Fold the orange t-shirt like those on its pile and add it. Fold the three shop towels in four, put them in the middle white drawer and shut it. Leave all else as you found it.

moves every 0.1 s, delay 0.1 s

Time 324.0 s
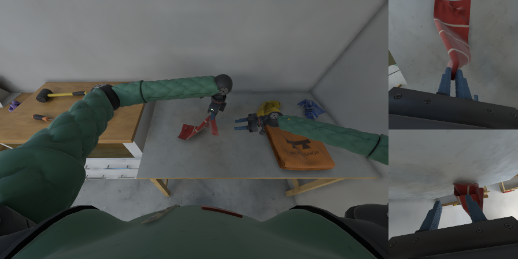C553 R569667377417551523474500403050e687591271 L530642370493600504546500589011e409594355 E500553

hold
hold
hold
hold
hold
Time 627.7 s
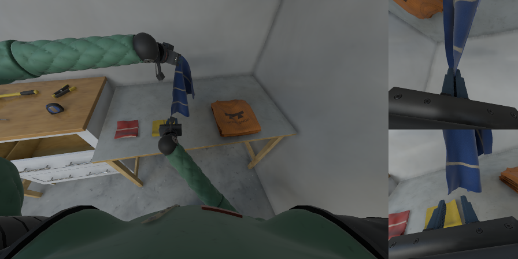C553 R474645370494533594600500506032e558689243 L488581409546553572416500554002e347549323 E500553

R496498510501511500500e464496503
R492498513501515500495e461495510
R493498514501515500500e474494526
R498499518501511500500e486494529
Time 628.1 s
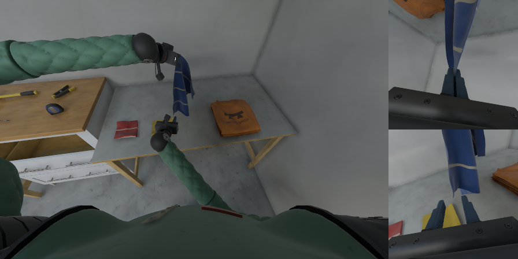C553 R472645375510532594599500489030e549688247 L487581409546553572416500554002e346549323 E500553

R503502521501506501500e492494523
R506505522500502501500e497495519
R506506521
R505505518
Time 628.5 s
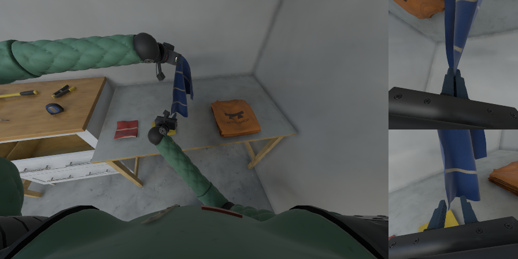C553 R473647384518531593598500481030e546686255 L488581408546553571416500554002e347548323 E500553

R504503511500500500503
R502501504
hold
R501499499500500500494
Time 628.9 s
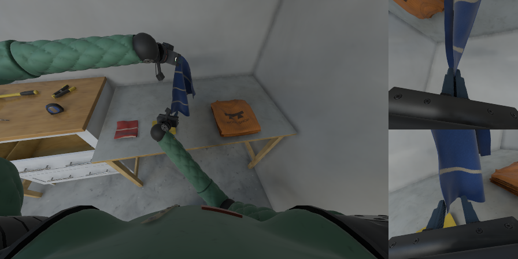C553 R474649389518531593598500481033e547685259 L488581408546553572416500554002e347548323 E500553

R501499499500500500485
hold
hold
hold
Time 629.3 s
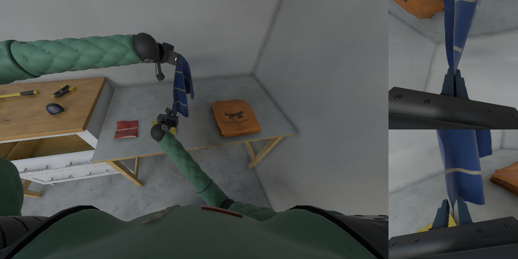C553 R474649389518531593598500481018e546685259 L488581408546553572416500554002e347548323 E500553

R501498499500500500491
hold
R501499499500500500491
hold
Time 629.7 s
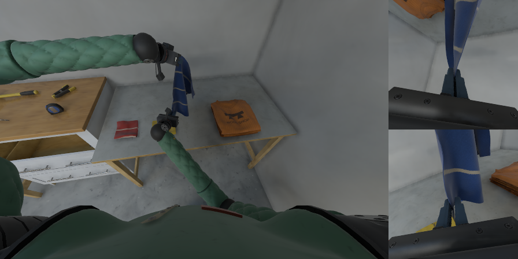C553 R474649389518531593598500481002e546685259 L488581408546553572416500554002e347548323 E500553

hold
hold
hold
hold
